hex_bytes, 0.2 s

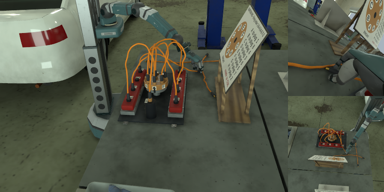R 291 791 1467, 21 98 -7, 62 -19 -76, 13, tips 15 27 125, 15 67 126, 7 43 74. Base. Camera 1660, -4 55 84, 100 7 0

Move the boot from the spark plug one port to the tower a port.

8157E17D6813859888DEB800800800800800800800800800800800800
